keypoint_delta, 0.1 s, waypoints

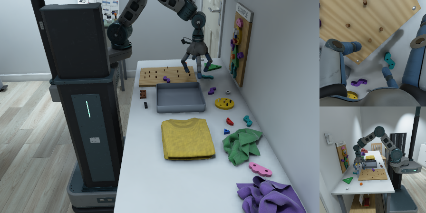R 179 583 1283, 0 100 0, 100 0 1, 77, tips 0 -48 157, 124 0 138, 0 48 158, -124 0 138. Base. Camera 644, -2 54 84, 100 3 0

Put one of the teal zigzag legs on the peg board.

R549504509507500469495499536t500501500i500500500m500500500r500500500 B500500500
